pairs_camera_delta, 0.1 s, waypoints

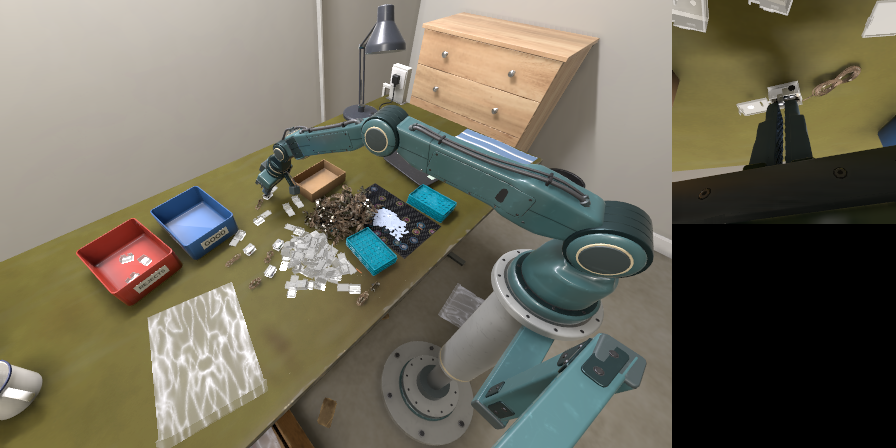R -227 -114 895, -43 38 82, -51 64 -57, 5. Camera 1364, 0 -66 -75

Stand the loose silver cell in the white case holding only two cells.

position x=+0 y=+0 z=+0 rotation rx=+0.0 ry=+0.3 rz=-0.1 grip=+7
